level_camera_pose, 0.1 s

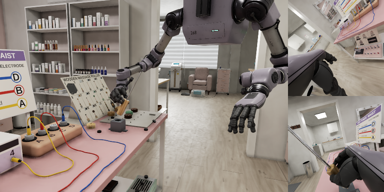R -102 229 1083, 48 54 -70, -66 -30 -69, 23, tips 14 27 124, 22 65 126, 5 65 125, -12 43 56, -28 40 51. L 353 244 697, -6 97 -24, 85 17 49, 96, tips 15 12 123, 26 -105 124, 5 -106 125, -16 -106 122, -40 -102 103. Base. Camera 1141, 0 18 98, 100 -1 0
R474557521548554430434470431023t500500500i500500500m500500500r500500500l500500500 L588561424494597476585517549096t500500500i500500500m500500500r500500500l500500500 B500500500

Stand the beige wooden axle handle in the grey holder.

R470556518541544420418480446009t504533487i498481493m500484493
